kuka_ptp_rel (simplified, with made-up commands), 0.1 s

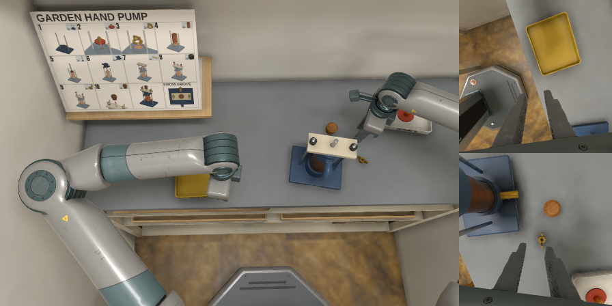R joints 105 40 -113 96 -80 76 -12, 642 -254 910, 0 0 -100, 90 -43 0, 34. L joints 103 44 -88 130 105 -93 -14, 450 179 1009, 0 0 -100, 98 -18 0, 31. Torso joints 654. Base. Camera 208 165 1916, 35 -1 -94, -2 -100 0

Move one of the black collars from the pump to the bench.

R: PTP_REL {A1 1.89, A2 0.02, A3 0.75, A4 0.90, A5 1.31, A6 1.54, A7 3.68}
